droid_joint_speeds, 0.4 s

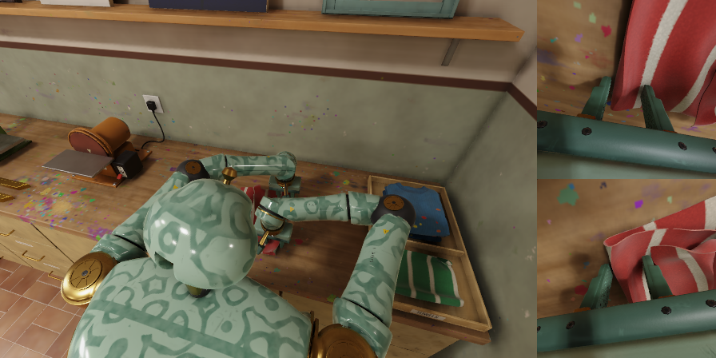R joints 115 20 -105 120 -123 91 -107, 432 -39 15, 18 1 -98, 0 100 1, 41. L joints 113 -4 -112 56 121 -82 -92, 644 -26 16, 25 1 -97, -8 100 -1, 41. Torso joints 219. Base. Camera -17 -161 738, 70 22 -68, 28 -96 -1

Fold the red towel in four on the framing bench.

[0.00, -0.02, 0.00, -0.02, 0.00, 0.01, 0.00, 0.73, 0.00, 0.01, 0.00, 0.02, -0.01, 0.00, 0.01, 0.73, -0.001, 0.000, 0.000, 0.000]
